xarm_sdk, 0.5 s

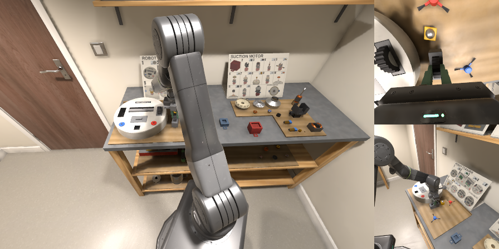R 466 340 75, 0 0 -100, 30 -96 0, 18. Base. Camera -94 33 683, 63 26 -73, 38 -92 0
arm.set_servo_cartesian([466.3, 340.4, 75.1, -179.9, -0.2, 17.2])
arm.set_gripper_position(135)
base.move(0.0, 0.0, 0.0)

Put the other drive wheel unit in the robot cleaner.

arm.set_servo_cartesian([453.5, 380.0, 166.7, -179.9, -0.2, 18.6])
arm.set_gripper_position(3)
base.move(-0.1, 0.0, 0.0)
